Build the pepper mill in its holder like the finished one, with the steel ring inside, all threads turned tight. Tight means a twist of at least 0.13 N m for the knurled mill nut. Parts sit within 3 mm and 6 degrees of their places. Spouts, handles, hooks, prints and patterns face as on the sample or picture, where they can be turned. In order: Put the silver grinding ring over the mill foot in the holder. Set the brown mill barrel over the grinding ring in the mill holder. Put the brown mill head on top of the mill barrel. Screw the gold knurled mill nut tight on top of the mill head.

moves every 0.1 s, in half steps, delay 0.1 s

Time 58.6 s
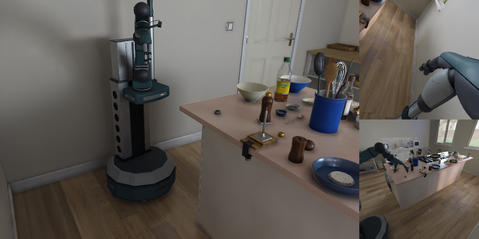C523 R462570585500600500516500401096t515488623i521606624m504606625e441560690

hold
Rm500498500
Ri498500500m500481499
Ri496500500m500456485
Ri495500500m501445462
Rm502458456
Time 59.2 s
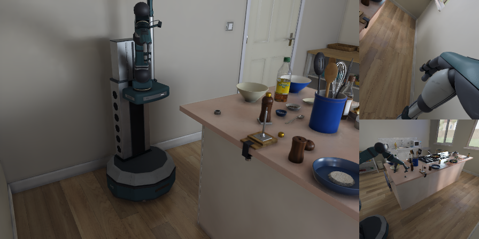C523 R462570585500600500516500401081t515488623i518606624m504562610e441560690

Ri498500500m502482469
hold
Rm500499494
Rt500501500i499499500m500500495
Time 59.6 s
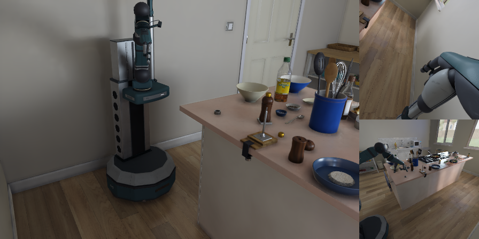C523 R462570585500600500516500401072t515488623i516605624m506544579e441560690

R514510502499502498500t500511501i499489501
R538528504498504491500t500514501
R558542507499504487500t500515501i500486501
R573552506500506485500t500513500i500487500
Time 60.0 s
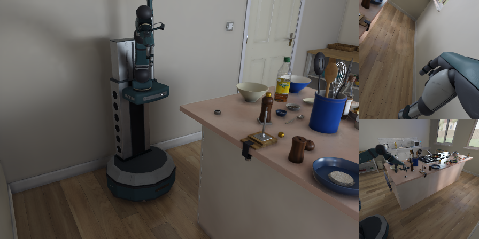C523 R470575586506600499514499401053t515501624i515593625m506544575e442557695

R579560506498506483500t500513500i500487500
R583560507498506483500t500511500i500489500
R584560509498506483500t500512500i501490500m500500499
R583562507498506483500t500503500i500497500m500499500
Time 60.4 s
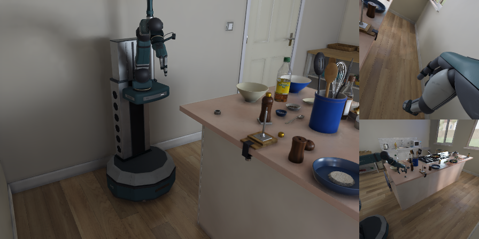C523 R485586587516599498509497400033t515514624i515579625m506544574e444555699

R583562507500506484500t500503499i500494499
R582560509500504484500t500499500i500501500
R584560509501504482500t500499500
R584560509501504482500m500501500
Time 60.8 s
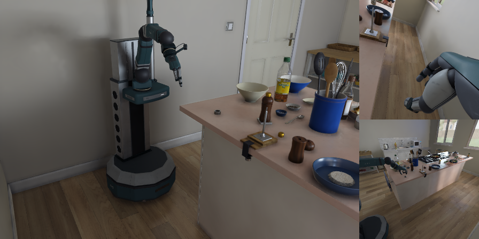C523 R506602589531595498504496400028t515517624i515576625m506543574e450556700

R582562509503504482500
R582562509503504482500
R582560509503504482500
R579556508504504485500
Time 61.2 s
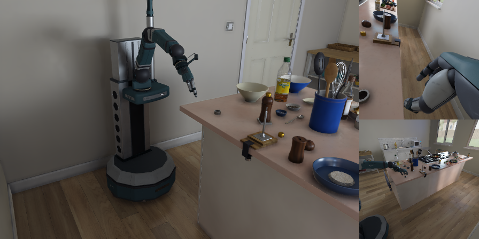C523 R524615591543590498501498400029t515516624i515577625m506544574e456559698

R568548507503504486500
R554540506503502488500
R534524505
R514510502
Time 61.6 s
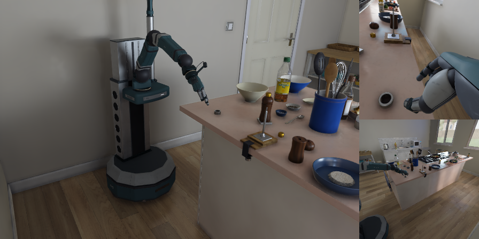C523 R536624592549587500499500400029t515516624i515577625m506544574e460562695

R504502501499500498500
hold
R500498500500500500500
hold
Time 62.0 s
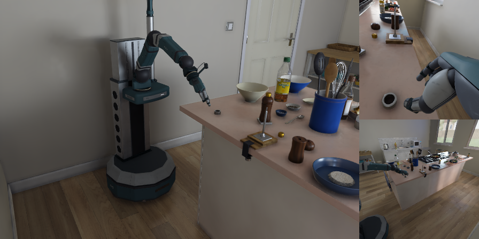C523 R537624592550587499499500400029t515516624i515577625m506544574e461562695

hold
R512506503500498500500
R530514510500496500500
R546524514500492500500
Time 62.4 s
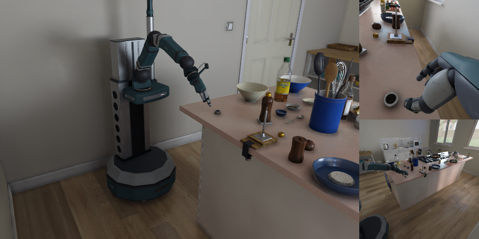C523 R539625593550587500500500400029t515516624i515577625m506544574e462563694

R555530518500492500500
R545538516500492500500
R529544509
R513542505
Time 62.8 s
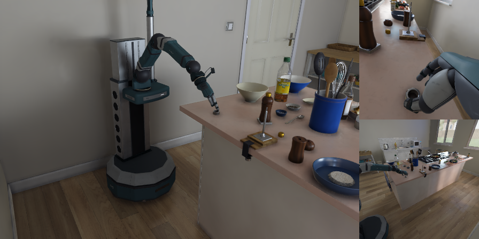C523 R549632596550587503505500400029t515516624i515577625m506544574e466566693

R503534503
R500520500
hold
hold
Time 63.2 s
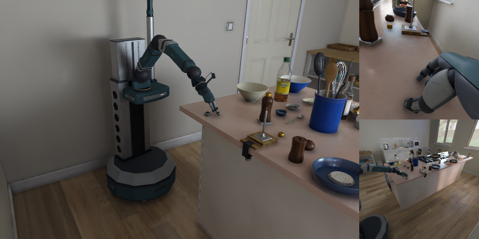C523 R550638597550587503506500400029t515516624i515577625m506544574e468568691

R500496502
R500484500
R500470498500500500500
R507454496
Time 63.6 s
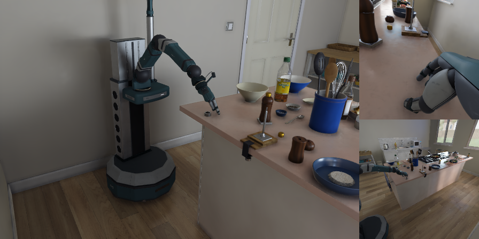C523 R550635597550587503506500400029t515516624i515577625m506544574e468567692

R518448492500498500500
R539460483500496500500
R555480477500496500500
R554502477500496500500
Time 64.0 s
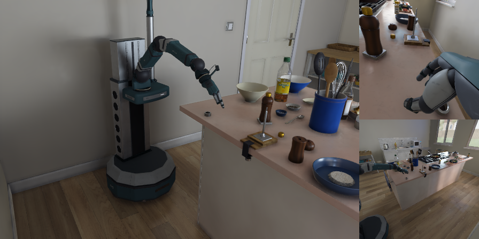C523 R558627593550587504508500400029t515516624i515577625m506544574e472572689

R539518483
R521514491
hold
R502500500498500500500
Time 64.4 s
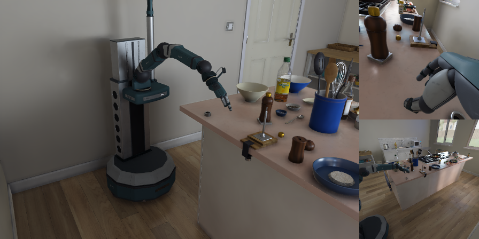C523 R563629591550587505509500400029t515516624i515577625m506544574e476578686

hold
R496500501
R475498500500502500500
R451500500500506500500
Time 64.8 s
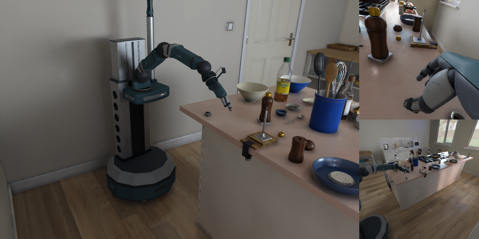C523 R562629591550587504509500400029t515516624i515577625m506544574e475578686

R430500499500508500500
R419500500500510500500
R414502498502512500500
R418506497502510500500
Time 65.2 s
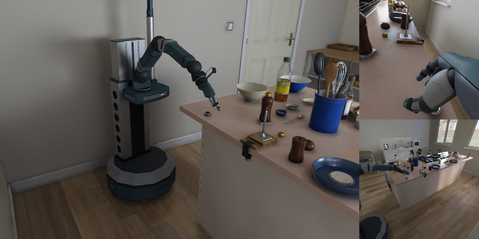C523 R547629591550586501502500400029t515516624i515577625m506544574e468569689

R445524498500506500500
R473542499500504500500
R490540498
R496530499
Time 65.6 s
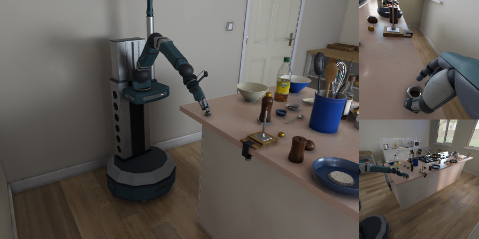C523 R537635590550586499497500400029t515516624i515577625m506544574e463565691

R498516501
hold
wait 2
Rt500505500i500495500
hold
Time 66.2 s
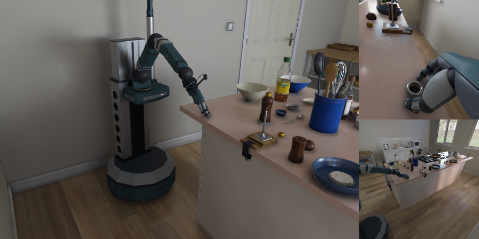C523 R536638590550586499497500400028t515517624i515576625m506544574e463566691

Rt500505500i500495500
Rt500504500i500495500
Rt500504500i500495500
Rt500504500i500495500
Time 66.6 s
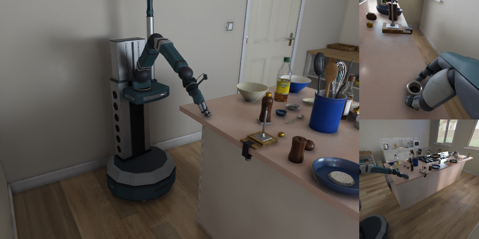C523 R536638590550586499497500400020t515522624i516570625m506544574e463566691

Rt500501500i499500500
Rt500504499i500496499m500500499
Rt500509498i501491498m500500497
Rt501513497i502487496
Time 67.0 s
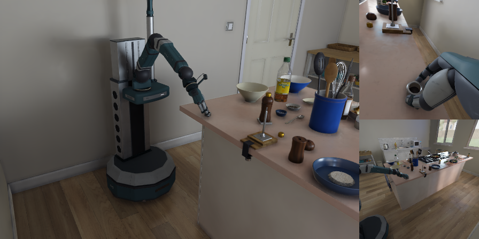C523 R536638590550586499497500400017t515524624i515568625m506544573e463566691

R500492500m500500497
R500476498t501513497i501487497m500500497
R500458500m500500497
R495444505m500500497
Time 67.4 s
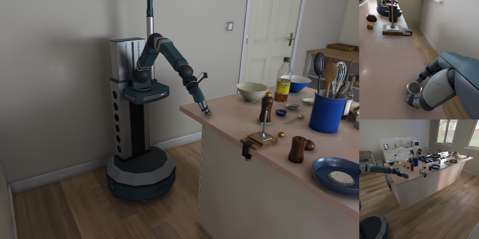C523 R536635590550586499497500400016t515525624i515568625m506544570e463566691

R484432512i502487497m500500497
R470426521500502500500
R458424528500504500500m500500497
R450428535
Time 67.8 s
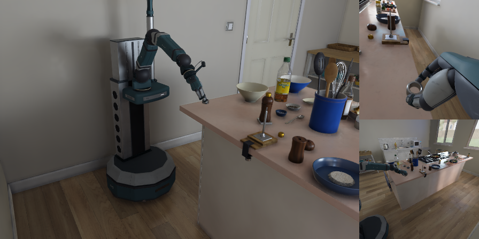C523 R530618594550586498496500400016t515525624i515567625m506544566e457558699

R447436538502504500500m500500497
R449444538502504500500
R456452534500504500500
R462460527
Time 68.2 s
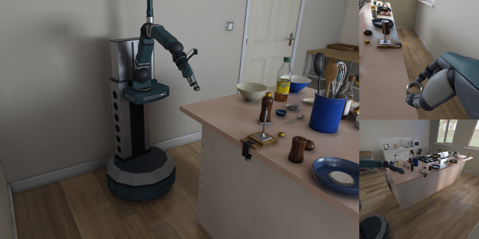C523 R519605602550586496492500400016t515525624i515567625m506544563e449551710

R475474518501502502500
R490490508
hold
R500502500500500500500
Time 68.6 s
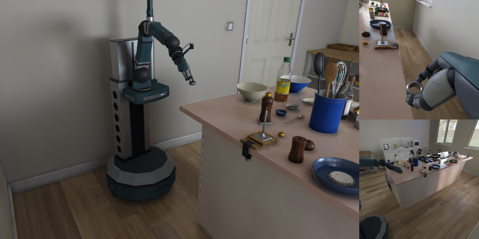C523 R516602605550587496492500400016t515525624i515567625m506544563e447550713

R500500500
hold
B501500498
B502500493
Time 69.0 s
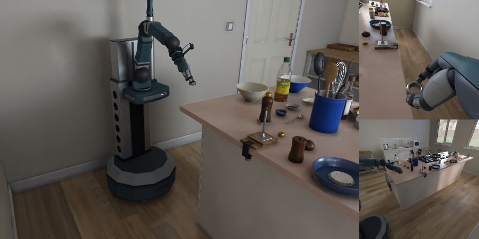C523 R516602605550587496491500400016t515525624i515567625m506544563e447550713

B504500485
B507500476
R499500498 B510500467
B512500460
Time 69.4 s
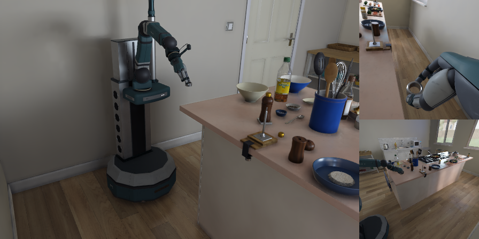C523 R509602598549587493486500401016t515525624i515567625m506544563e446550711

R498500500 B514499454
B516499447
B518499442
B519499437
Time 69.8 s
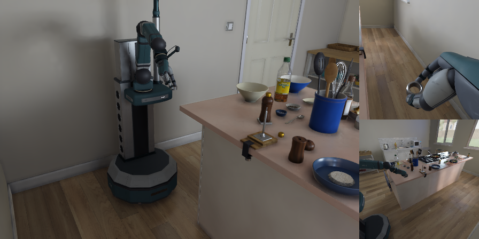C523 R486602579547587485469500405016t515525624i515567625m506544563e444550701

R498500500 B521499431
B522498427
B523498424
B524498422
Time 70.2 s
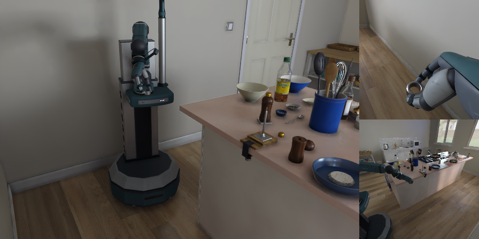C523 R453602562543587474449500414016t515525624i515567625m506544563e438550690

B524498421
B524498419
B525498419
B525498420
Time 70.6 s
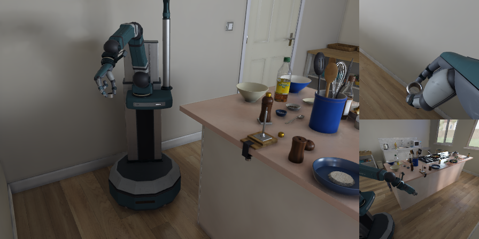C523 R412602551535587465429500429016t515525624i515567625m506544563e430550679

R498500500 B524498421
B523498423
B522498427
B521498431
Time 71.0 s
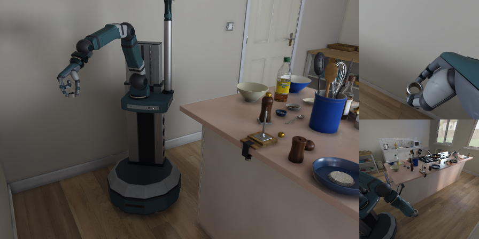C523 R376602551527587458416500446016t515525624i515567625m506544563e422550672

B520498436
B518498441
R500500500 B516499446
B514499453
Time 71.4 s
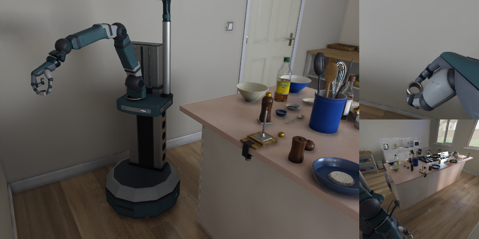C523 R340602558517587453406500465016t515525624i515567625m506544563e409550666

R502498500 B513499458
B511499465
B508499473
B505499481
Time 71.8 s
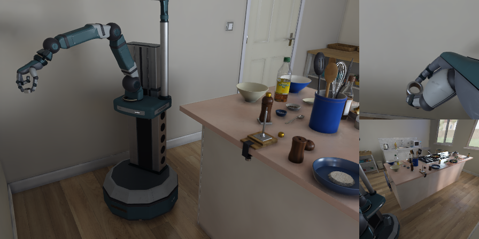C523 R323602564512587452403500475016t515525624i515567625m506544563e404550665

B503499489
R502500499 B502499498
B506499507
B515499517
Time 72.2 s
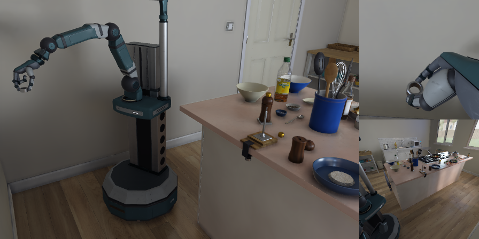C523 R321602564512587451403500477016t515525624i515567625m506544563e402550663

B525500530
B534501544
R502500499 B541502554
R500500498 B548503561
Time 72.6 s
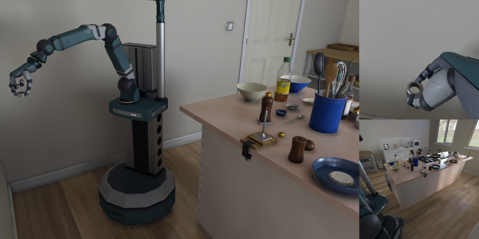C523 R328602545516587453405500469016t515525624i515567625m506544563e400550653

R500500498 B555503568
B560504573
B563505578
B566506581
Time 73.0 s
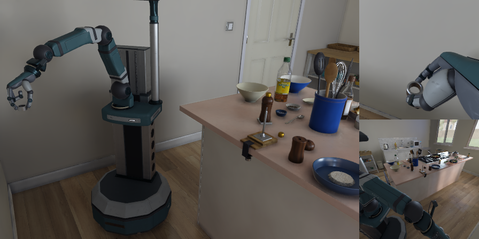C523 R351602505525587457413500450016t515525624i515567625m506544563e400550627

B569506581
R502500499 B569506579
B568506579
B566506576
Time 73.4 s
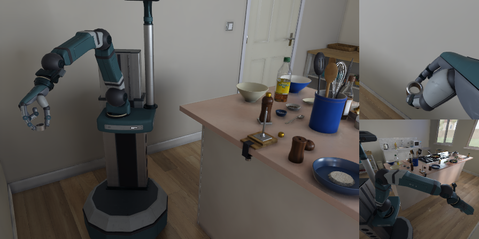C523 R389602463535587464428500430016t515525624i515567625m506544563e407550595

B562506569
R500498502 B558505563
R500500500 B552504556
B545504548
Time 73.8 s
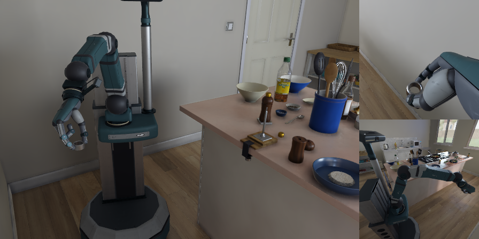C523 R434602433542587474447500415016t515525624i515567625m506544563e423550561

B538503541
R500498502 B530503530
R498498501 B521502520
B511502510
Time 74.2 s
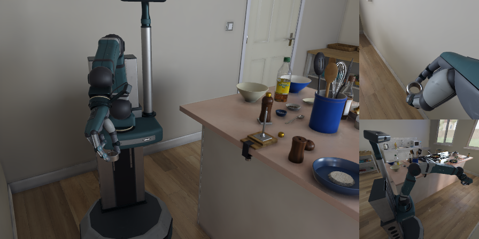C523 R456602423545587478456500410016t515525624i515567625m506544563e431550551

R498498501 B504502504
B501502509
B503502518
R502500500 B506502529
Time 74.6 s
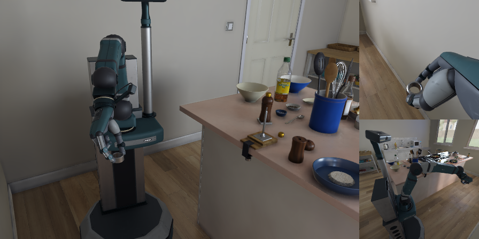C523 R460602422545587479457500410016t515525624i515567625m506544563e433550548

R502500500 B509502536
B511502543
R502500500 B512502549
B514502554
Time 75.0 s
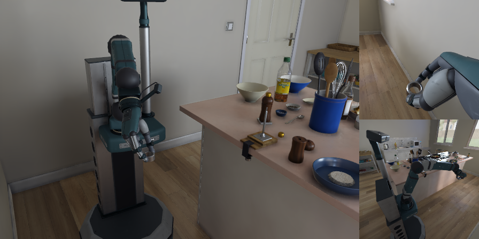C523 R488602425548587486472500404016t515525624i515567625m506544563e442550546

B515503561
B516503566
B517503569
B518503571
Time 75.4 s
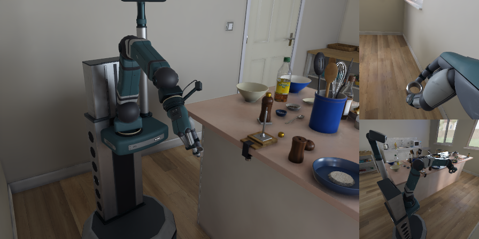C523 R525602437550587497493500400016t515525624i515567625m506544563e454550544

R502500500 B518503573
B518503574
B518503573
B518503571
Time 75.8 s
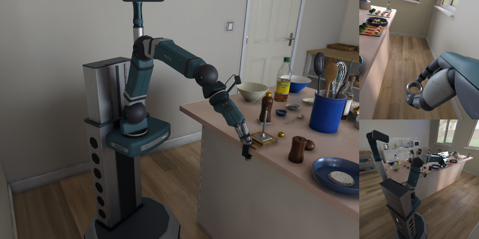C523 R559602455549587507514500401016t515525624i515567625m506544563e465550545

B517503568
B516502563
B515502557
B513502554
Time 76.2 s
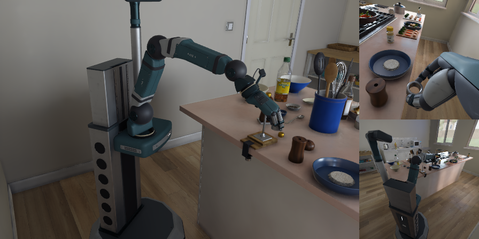C523 R589602481547587518535500406016t515525624i515567625m506544563e478550549

B511502547
R498498500 B509502539
B508502532
B505502522
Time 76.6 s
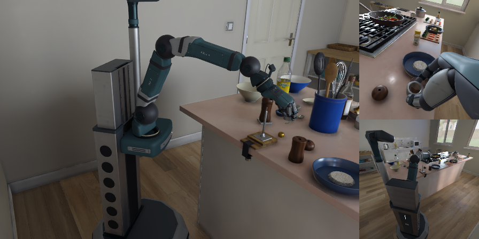C523 R605602501544587524548500412016t515525624i515567625m506544563e487550553

B503502513
R497498497
hold
R500500500
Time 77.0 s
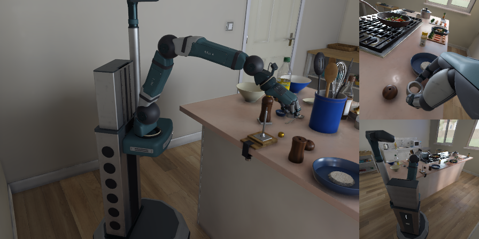C523 R608602505543587525551500414016t515525624i515567625m506544563e489550554

hold
hold
hold
hold
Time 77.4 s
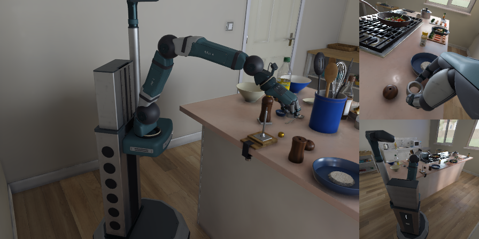C523 R608602506543587525551500414016t515525624i515567625m506544563e489550554

R495498503 B500500500
R478490515
R458480526
R441472536500498500500
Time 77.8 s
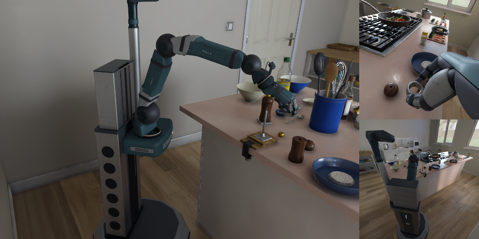C523 R605601508543587526551500414016t515525624i515567625m506544563e487549555

R436472539
R443476535
R456480526
R478490515
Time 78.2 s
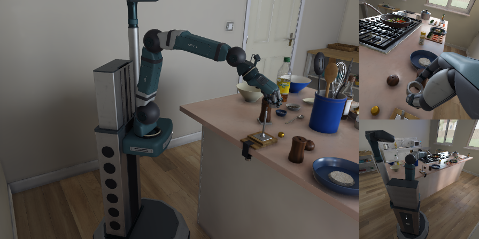C523 R591595516543586526552500415016t515525624i515567625m506544563e471545563

R495496505
R500500500
R500500500
R499502504
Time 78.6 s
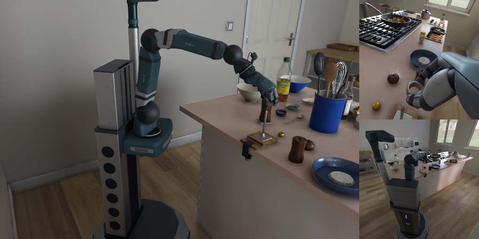C523 R590594517543587526552500415016t515525624i515567625m506544563e470545563

R499508518500496500500
R499518535500492500500
R498542532
R499570520500496500500
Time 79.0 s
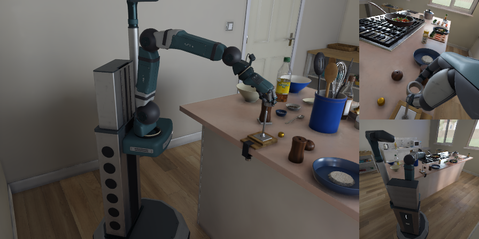C523 R590599522542587528555500417016t515525624i515567625m506544563e469545564

R502588509
R501596504
R500590502
R500578500
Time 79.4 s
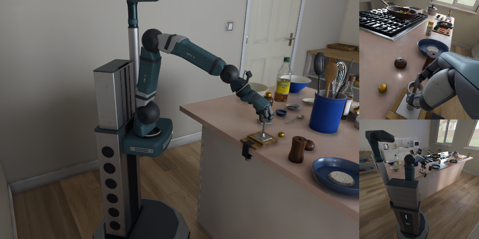C523 R590617524541587528556500417016t515525624i515567625m506544563e471545563

R500562500
R498546500
R498532500
R500526498
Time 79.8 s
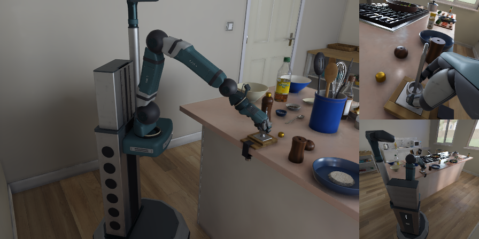C523 R590629524541587528556500417016t515525624i515567625m506544563e476546561

R500518498
R500514500
hold
hold
